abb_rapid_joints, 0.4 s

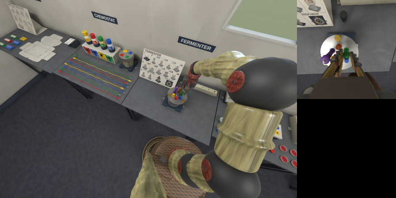R joints -13 7 35 96 0 43 15, 534 119 990, -1 0 -100, -4 -100 0, 24. Torso joints 252. Base. Camera 32 217 1722, 40 17 -90, 40 -92 0
MoveAbsJ [-13.2,6.6,34.8,96.0,-0.1,42.8,15.4], vmax, fine, tool0;
g_MoveTo 23.6;
Set_torso [252.0];
Set_base [0.0,0.0,0.0];

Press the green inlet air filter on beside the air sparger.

MoveAbsJ [-13.2,7.5,35.5,95.9,-0.1,41.6,15.4], vmax, fine, tool0;
g_MoveTo 9.5;
